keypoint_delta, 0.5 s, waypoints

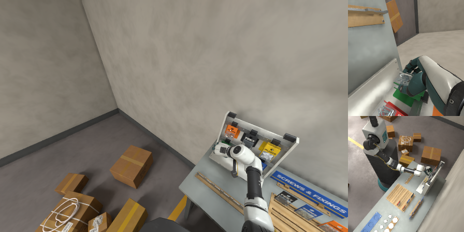R 312 660 469, 42 77 47, -86 17 48, 40, tips 15 19 124, 21 69 124, 4 78 125, -13 74 121, -28 72 109. Base. Camera 751, 0 60 80, 100 0 0

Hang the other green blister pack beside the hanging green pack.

R511513514489501507515495493t498510498i500500500m500493499r500498500l500500500 B500500500
